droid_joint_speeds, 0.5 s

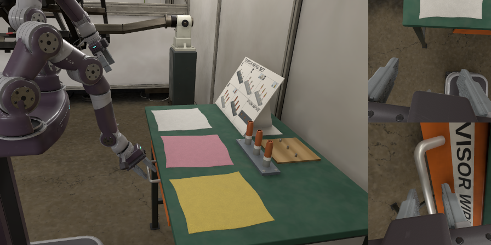R joints -37 34 82 55 -135 34 80, 435 -12 733, 64 0 -77, 77 0 64, 38. L joints 53 -15 18 133 43 32 -96, 295 367 1076, 47 3 -88, -12 -99 -9, 94. Torso joints 714. Base. Camera 343 -1031 1414, 20 89 -41, 98 -20 4

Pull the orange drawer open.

[-0.01, 0.00, 0.00, 0.01, 0.01, 0.00, 0.00, 1.00, 0.00, 0.00, 0.00, 0.00, 0.00, 0.00, 0.00, 0.00, 0.000, 0.000, 0.000, 0.000]
